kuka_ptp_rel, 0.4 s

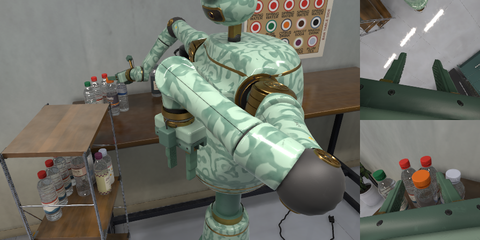R joints -6 101 -47 92 -3 -58 -16, 349 -769 1291, 62 -75 -24, -77 -64 1, 59. L joints 103 75 -76 140 -115 132 -132, 252 289 1429, -1 1 -100, -47 88 1, 50. Torso joints 644. Base. Camera 379 815 1839, -21 -86 -47, -97 25 -3

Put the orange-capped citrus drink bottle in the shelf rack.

R: PTP_REL {A1 2.00, A2 -11.00, A3 8.58, A4 -13.49, A5 -5.56, A6 10.84, A7 -12.95}
R: GRIP(56.5)
L: PTP_REL {A1 0.01, A2 0.36, A3 -0.01, A4 0.08, A5 0.00, A6 -0.02, A7 -0.27}
